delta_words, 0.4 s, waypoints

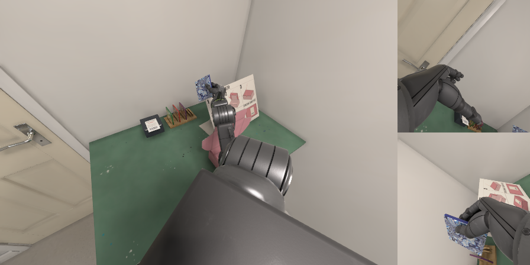R 46 291 550, -64 -6 77, 75 17 64, 3, tips 14 28 105, 19 44 106, 4 44 105, -11 41 102, -23 40 91. L -486 233 146, 65 3 76, 76 5 -65, 81, tips 13 10 103, 18 -89 104, 3 -89 105, -11 -90 102, -24 -88 86. Base. Head -58 47. Camera 650, 0 74 68, 100 0 0

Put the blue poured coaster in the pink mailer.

R right 109 up 11 near 27 ccw 17 tipleft 4 close 3t500520493i497488495m500499500r501495498l501500501 L right 1 away 1 B500500500
